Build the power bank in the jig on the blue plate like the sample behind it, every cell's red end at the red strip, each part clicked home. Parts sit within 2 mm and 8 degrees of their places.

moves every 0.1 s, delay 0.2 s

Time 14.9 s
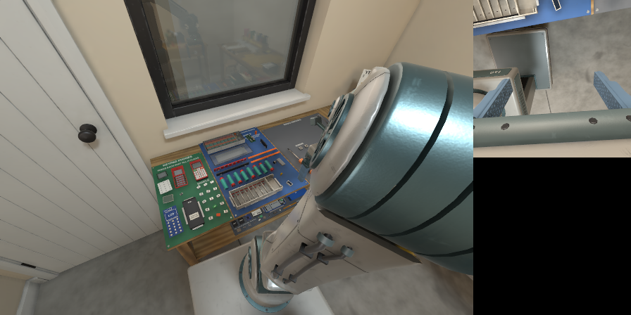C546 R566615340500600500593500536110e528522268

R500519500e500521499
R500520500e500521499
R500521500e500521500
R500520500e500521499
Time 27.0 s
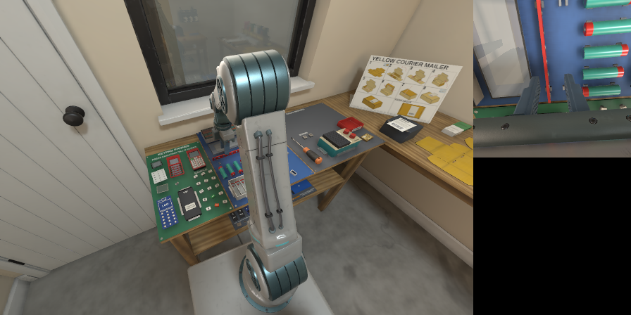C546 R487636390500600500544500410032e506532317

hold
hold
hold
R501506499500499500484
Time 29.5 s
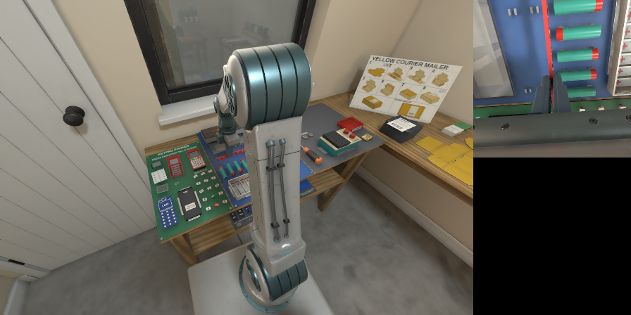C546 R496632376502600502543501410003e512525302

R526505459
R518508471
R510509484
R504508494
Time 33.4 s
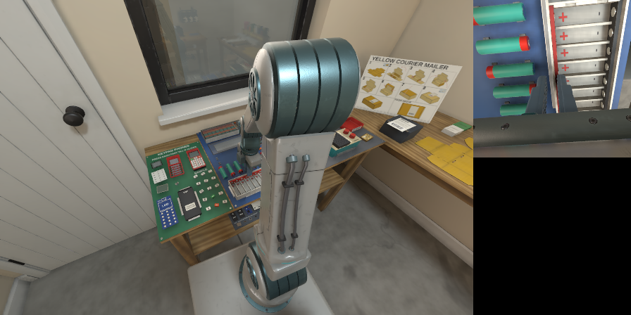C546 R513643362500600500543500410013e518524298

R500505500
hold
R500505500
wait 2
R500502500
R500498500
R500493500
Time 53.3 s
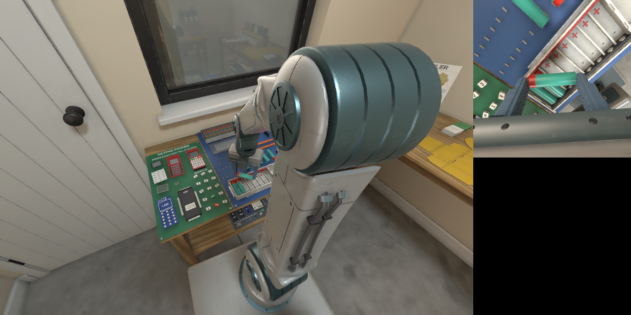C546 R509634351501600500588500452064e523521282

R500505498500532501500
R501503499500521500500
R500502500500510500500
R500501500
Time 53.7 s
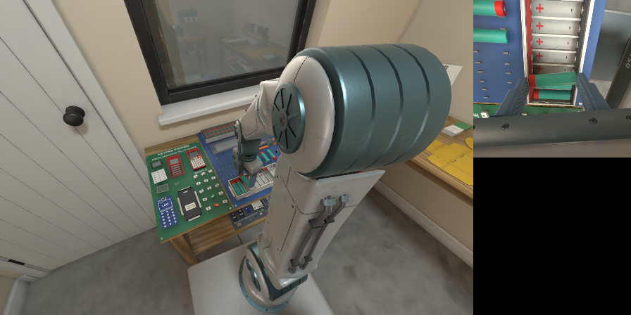C546 R510636349500600500549500413064e522521282

R500500500500501500500
hold
hold
R500504500
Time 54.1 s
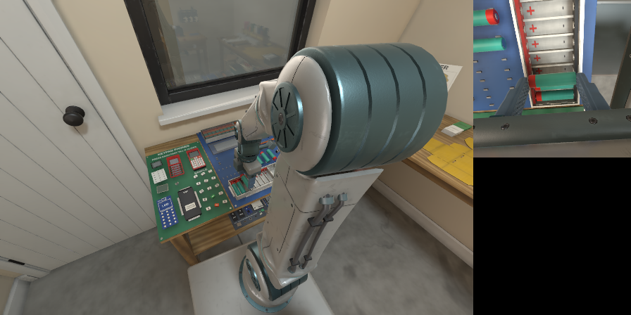C546 R510636349500600500543500410064e522521283

R501507500
R501509500
R500508500
R500506500
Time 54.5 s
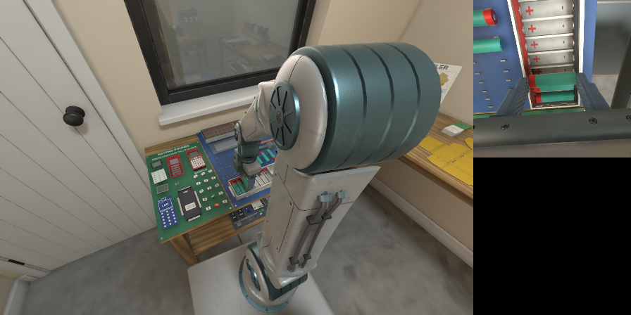C546 R510639349500600500543500410064e522521284

R500504500500501500510
R500502500500501500507
R500501500500500500500
hold
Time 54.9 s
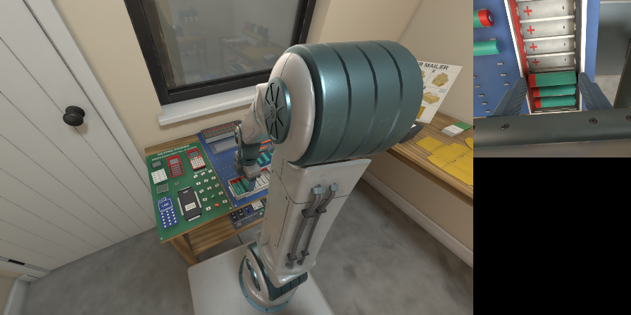C546 R510641349500600500542500409074e521521286

R500500500500500500473
R500500500
hold
hold
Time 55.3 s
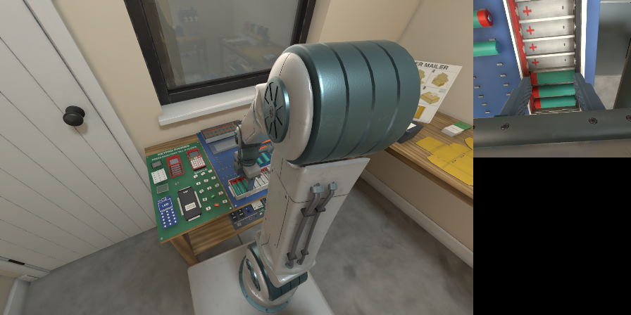C546 R510641349500600500543500410044e521521286

R500501500
R500502500500499500500
R500504500
R500507500
R500507500
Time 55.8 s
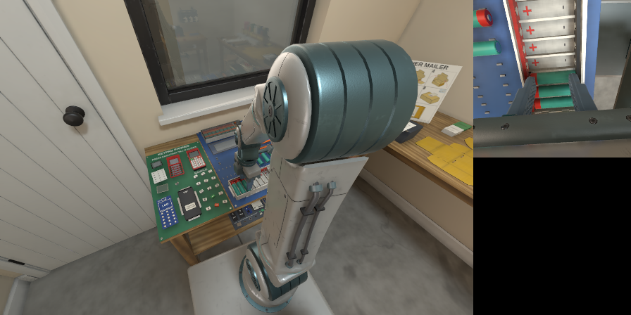C546 R510642349500600500543500410044e521521287

R500506500
R500507499
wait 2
R500499499
R500490501
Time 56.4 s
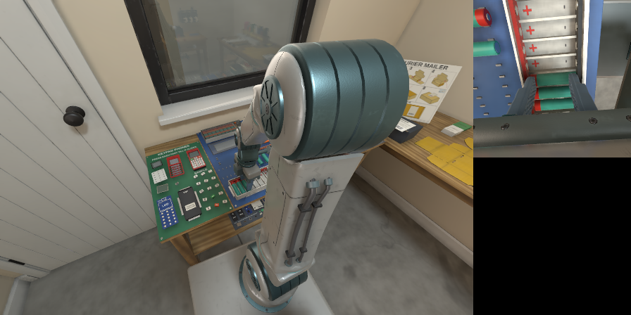C546 R510642350500600500543500410044e520522288

R500481510
R501477521500500500532
R501482536
R500490547
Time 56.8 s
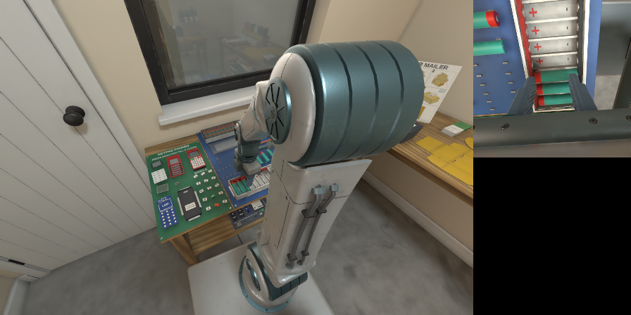C546 R510636353500600500543500410049e521521286

R500499551
R500505547
R501509531
R500510516
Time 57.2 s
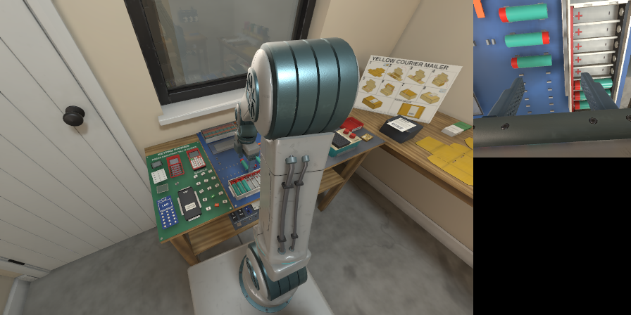C546 R510635373500600499543499410076e516525301

R500507505
hold
hold
hold
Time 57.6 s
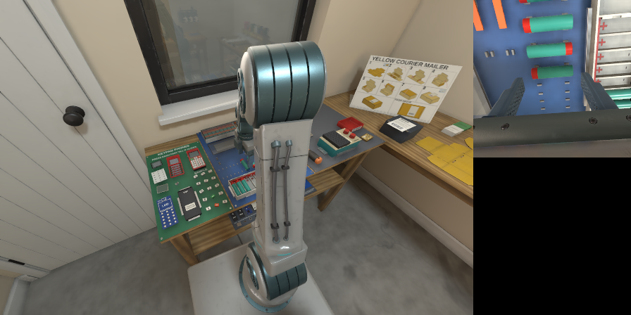C546 R510638377500600500543500410076e514526306

hold
R500506501
R501512501500499500500
R501514500
R500512499
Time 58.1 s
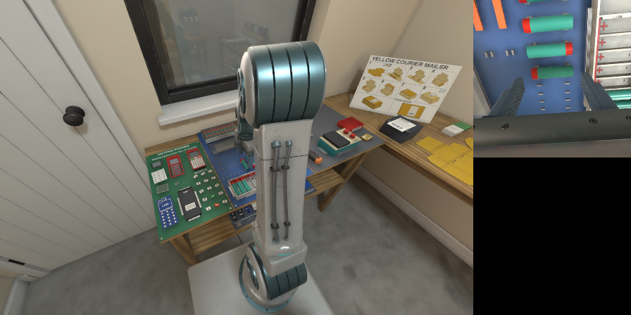C546 R510639377500600500544500410076e514527308

R499509500
R500506500
R500502500
hold
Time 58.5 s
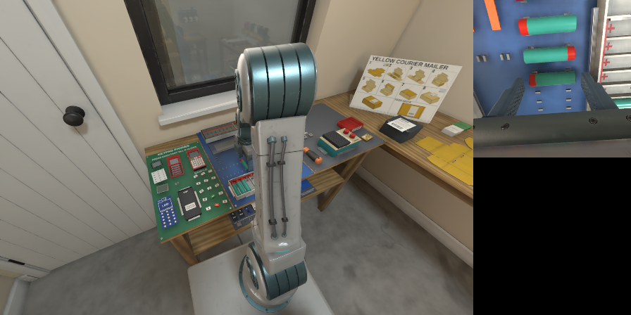C546 R510644377500600500544500410076e513528310

R500500500500500500477
R500500500
hold
hold
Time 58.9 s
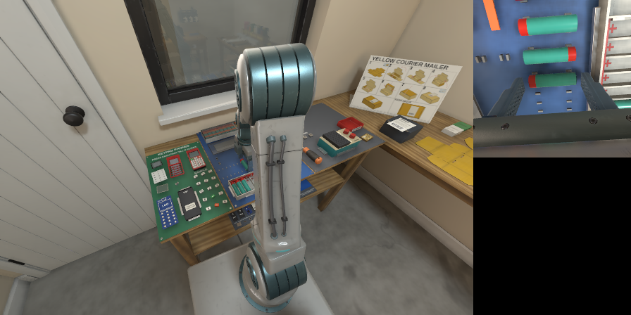C546 R510644377500600500544500410064e513528310

hold
R500496500
R500491499
R501481494
R503474485
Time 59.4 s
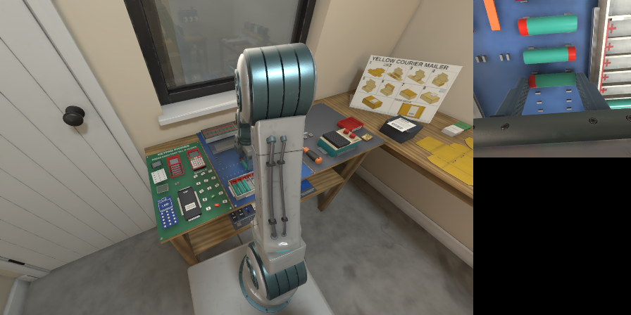C546 R510642377500600500544500410064e514527309

R506475470
R509482456
R509493451500501500500
R508502454
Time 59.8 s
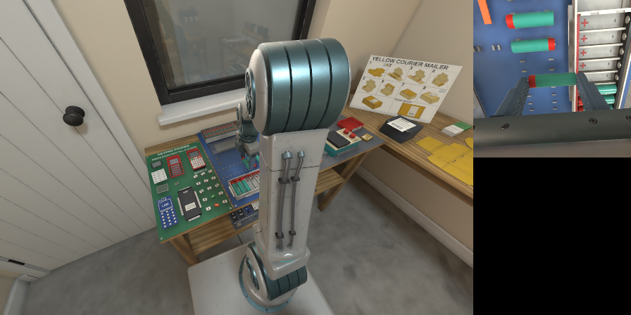C546 R513633363500600501544500410064e519523294

R506509469
R503511484
R501508495
hold
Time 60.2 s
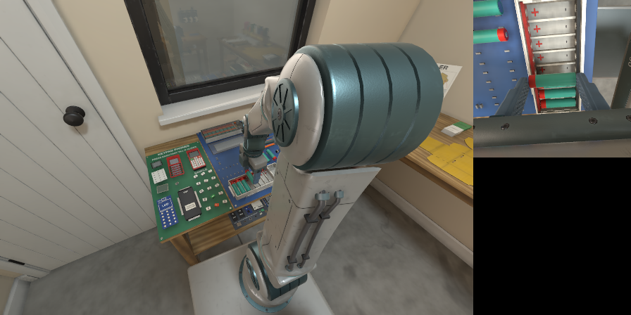C546 R515635352500600501543500410064e522521284

hold
hold
R500504500
R501508500
R501509500
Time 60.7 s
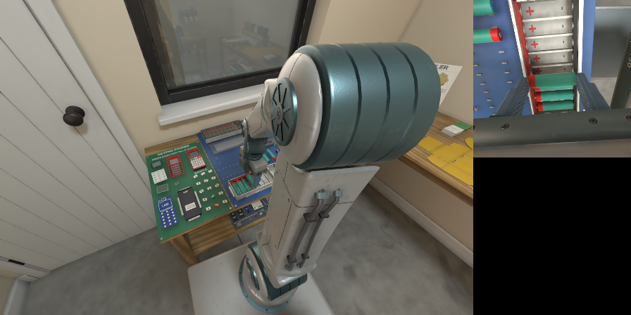C546 R515636352500600500543500410064e522521284

R500508500
R500506500
R500504500500500500510
R500502500500500500507
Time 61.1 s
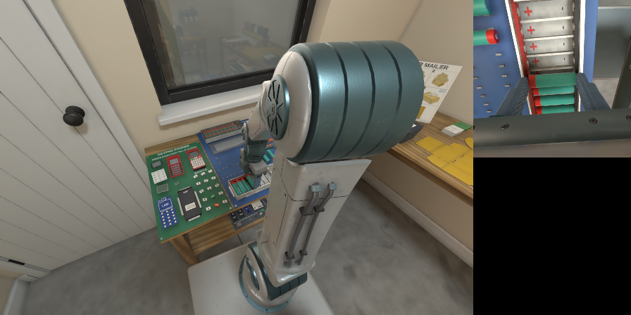C546 R515640352500600500543500410064e521521287

hold
hold
R500500500500500500473
hold
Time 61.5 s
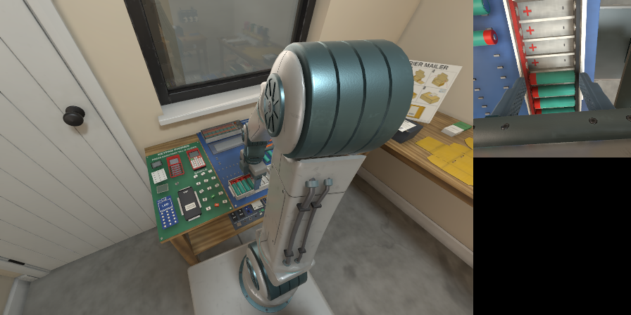C546 R515641352500600500544500410071e521522287

hold
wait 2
R500501500
R499503500
R499505500
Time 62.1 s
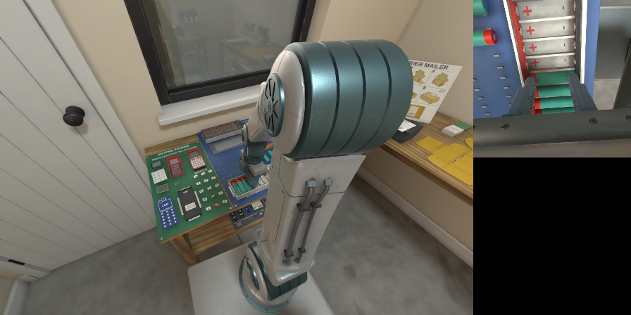C546 R515641352500600500544500410044e521522288

R500507500
R500507500
R501507500
hold
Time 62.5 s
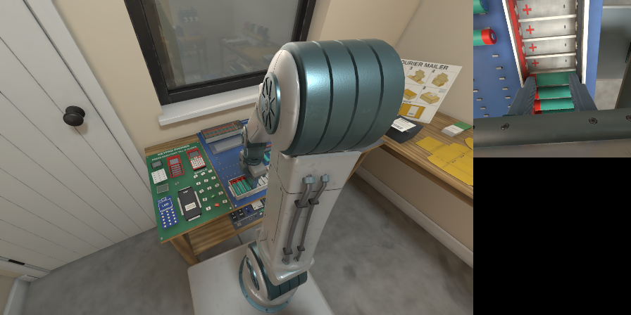C546 R515642352500600500543500410044e520522289

hold
R501501500
R501494501
R501485506
R502479513500500500532
R503481525
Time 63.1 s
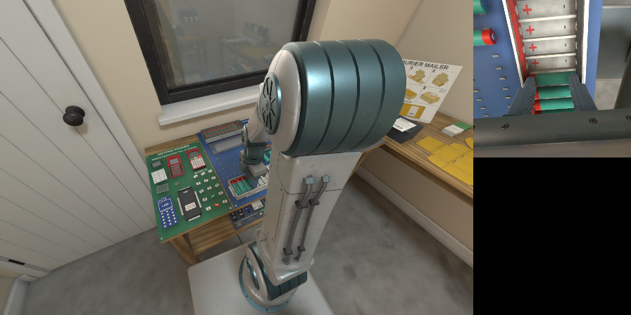C546 R515641352500600500544500410044e521522287

R504486536
R504493542
R505498542
R504503540
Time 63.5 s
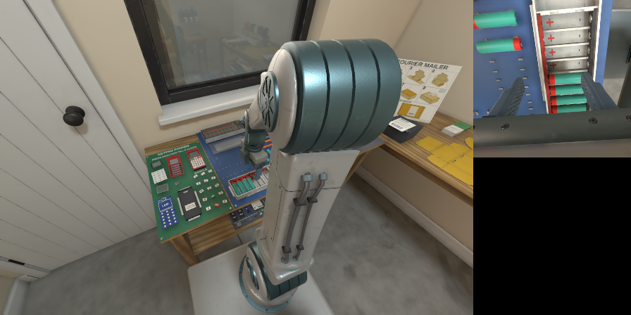C546 R516634366500600500544500410076e519523295

R504507535
R503509524
R502509512
R500506503
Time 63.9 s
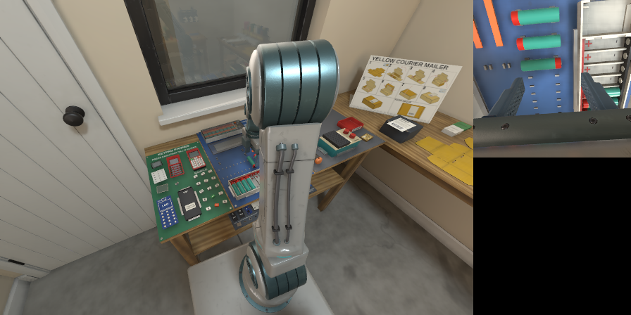C546 R518636379500600499544499410076e516527307

hold
R500500500
hold
R500501500
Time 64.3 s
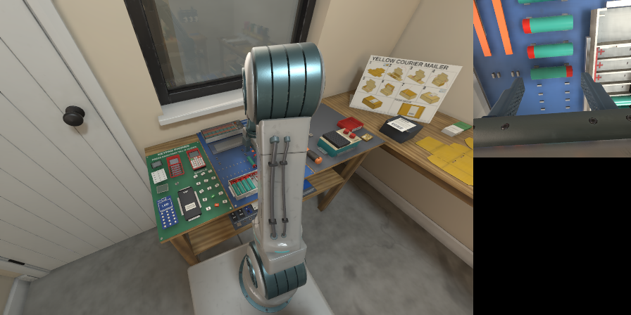C546 R518638381500600500544500410076e516527309

R500506500500499500500
R500512500
R500514500
R500512500
R500508500
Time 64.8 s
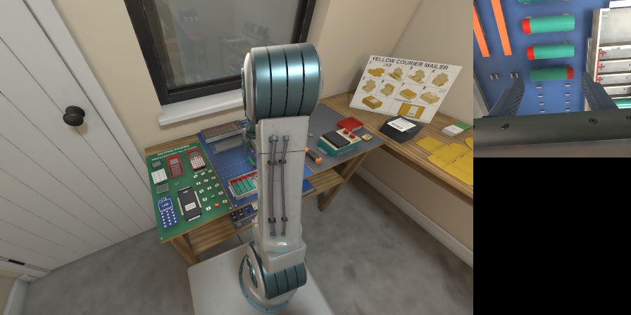C546 R518641381500600500544500410076e515528311

R500505500
R500503500
R500501500500500500477
hold
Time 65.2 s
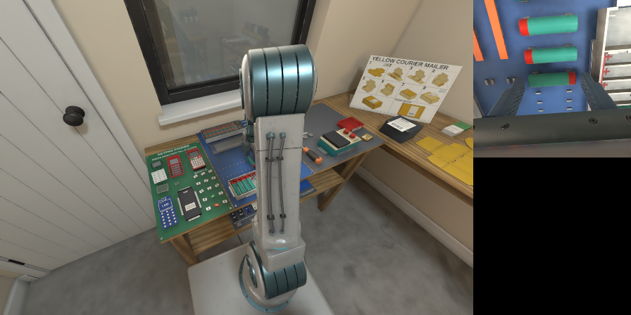C546 R518644381500600500544500410076e515529313

hold
hold
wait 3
R500496500
R500492500500499500500
